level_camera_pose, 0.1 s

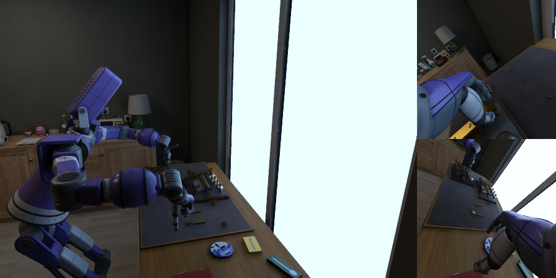R -98 543 844, 0 100 0, 30 0 95, 47, tips 15 4 124, 15 89 126, 7 43 74, -10 40 66. L -282 652 1716, 3 100 4, 19 3 -98, 30, tips 15 -25 124, 24 -70 126, 7 -69 126, -10 -40 66. Base. Camera 748, 0 27 96, 100 0 0
R475636461500600500530500595047t500500500i500500500m500500500r500500500 L430663679503600504519503402030t500500500i500500500m500500500r500500500 B500500500

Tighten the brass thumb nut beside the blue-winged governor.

Rt500501500 L430663679502600503561501420022t500496501i500506500m500506500
